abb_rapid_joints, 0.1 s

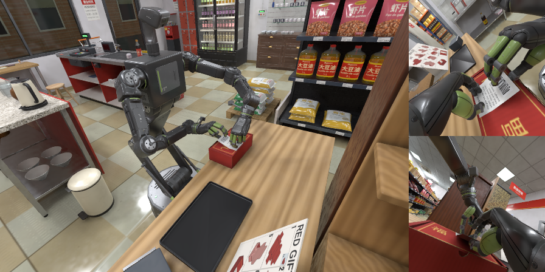R joints 36 25 -93 109 -64 -90 102, 454 -29 908, 89 5 -46, 46 -9 88, 24, tips 15 26 124, 24 65 126, 6 65 125, -10 40 66, -21 39 59. L joints 75 15 -85 63 106 -58 -53, 531 -33 890, 0 -2 -100, 4 100 -2, 22, tips 16 -29 123, 24 -66 125, 6 -66 125, -10 -41 65, -21 -40 58. Torso joints 436. Base. Camera 868 -758 1477, -49 67 -56, 83 56 -7
T_ROB_R: MoveAbsJ [35.9,24.5,-92.5,108.6,-64.3,-90.4,102.3], vmax, fine, tool0;
T_ROB_R: g_MoveTo 23.8;
T_ROB_R: Set_thumb [14.6,26.4,124.1];
T_ROB_R: Set_index [23.6,65.2,125.6];
T_ROB_R: Set_middle [6.3,65.2,125.5];
T_ROB_R: Set_ring [-10.2,40.2,65.8];
T_ROB_R: Set_little [-21.2,39.4,59.3];
T_ROB_L: MoveAbsJ [75.2,14.6,-85.2,63.3,106.3,-58.5,-53.4], vmax, fine, tool0;
T_ROB_L: g_MoveTo 21.5;
T_ROB_L: Set_thumb [15.5,-29.4,123.4];
T_ROB_L: Set_index [23.7,-65.9,125.3];
T_ROB_L: Set_middle [6.1,-66.0,124.8];
T_ROB_L: Set_ring [-10.0,-40.9,64.6];
T_ROB_L: Set_little [-21.4,-39.7,58.0];
Set_torso [435.8];
Set_base [0.0,0.0,0.0];

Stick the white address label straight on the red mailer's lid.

T_ROB_R: MoveAbsJ [35.4,24.6,-92.7,109.2,-64.8,-90.9,101.9], vmax, fine, tool0;
T_ROB_R: g_MoveTo 23.5;
T_ROB_R: Set_thumb [14.2,26.4,124.0];
T_ROB_R: Set_index [23.5,64.5,125.5];
T_ROB_R: Set_middle [6.3,65.3,125.5];
T_ROB_R: Set_ring [-10.3,40.1,65.8];
T_ROB_R: Set_little [-20.7,39.4,59.0];
T_ROB_L: MoveAbsJ [74.5,14.6,-85.4,63.0,106.2,-58.1,-53.9], vmax, fine, tool0;
T_ROB_L: g_MoveTo 23.7;
T_ROB_L: Set_thumb [14.9,-27.5,124.8];
T_ROB_L: Set_index [23.8,-65.9,125.5];
T_ROB_L: Set_middle [6.1,-67.0,125.3];
T_ROB_L: Set_ring [-10.1,-40.9,63.9];
T_ROB_L: Set_little [-20.5,-39.9,57.3];
Set_base [0.2,-0.1,0.0];
